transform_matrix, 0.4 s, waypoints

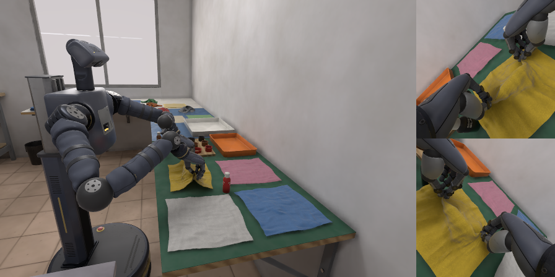R 528 -162 52, 2 5 -100, 87 49 4, 0, tips 20 53 118, 23 61 127, 5 55 124, -13 51 122, -27 53 109. L 496 -6 54, 4 -5 -100, -99 11 -4, 0, tips 15 -38 122, 21 -49 125, 8 -48 123, -12 -47 122, -28 -49 109. Base. Camera 518 -1020 522, 8 94 -33, 100 -7 3
right matrix: -0.494 0.869 0.020 0.528 0.869 0.493 0.050 -0.162 0.034 0.042 -0.999 0.052; gripper: 0.000; thumb: 0.020 0.053 0.118; index: 0.023 0.061 0.127; middle: 0.005 0.055 0.124; ring: -0.013 0.051 0.122; little: -0.027 0.053 0.109
left matrix: -0.115 -0.993 0.035 0.496 -0.993 0.114 -0.045 -0.006 0.041 -0.040 -0.998 0.054; gripper: 0.000; thumb: 0.015 -0.038 0.122; index: 0.021 -0.049 0.125; middle: 0.008 -0.048 0.123; ring: -0.012 -0.047 0.122; little: -0.028 -0.049 0.109
base: 0.000 0.000 0.000

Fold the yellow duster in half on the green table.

right matrix: -0.494 0.869 0.027 0.528 0.868 0.492 0.059 -0.162 0.038 0.053 -0.998 0.062; thumb: 0.021 0.079 0.100; index: 0.019 0.030 0.113; middle: 0.005 0.045 0.119; ring: -0.013 0.050 0.122; little: -0.027 0.052 0.109
left matrix: -0.116 -0.992 0.047 0.496 -0.993 0.114 -0.042 -0.006 0.036 -0.052 -0.998 0.063; thumb: 0.021 -0.076 0.100; index: 0.018 -0.023 0.112; middle: 0.005 -0.040 0.119
